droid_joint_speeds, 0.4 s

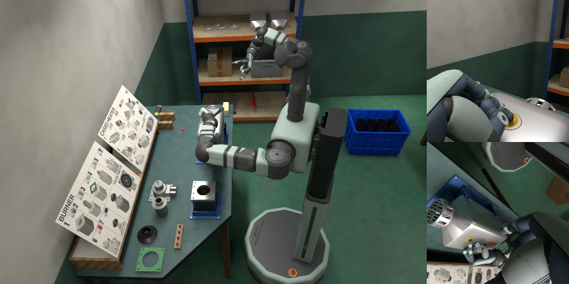R joints 171 62 15 79 69 -70 101, 454 -418 1142, 78 52 -34, -59 44 -68, 60, tips 12 -10 103, 12 89 103, 6 36 63, -8 34 55. L joints 89 9 76 86 6 21 -27, 546 -205 986, -2 -81 -59, -95 20 -24, 0, tips 18 -37 68, 16 -34 102, 5 -37 62, -8 -34 55. Torso joints 716. Base. Camera -80 1054 2060, 32 -66 -68, -92 -38 -7

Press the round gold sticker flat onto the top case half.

[0.03, 0.01, 0.00, 0.02, 0.02, 0.01, 0.00, 0.25, 0.000, 0.000, 0.000, 0.000, 0.000, 0.000, 0.000, 0.000, 0.000, 0.000, 0.000, 0.000, 0.16, 0.14, 0.06, 0.22, 0.14, 0.03, 0.12, 1.00, 0.000, 0.000, 0.000, 0.000, 0.000, 0.000, 0.000, 0.000, 0.000, 0.000, 0.000, 0.000, 0.000, 0.000, 0.000, 0.000]
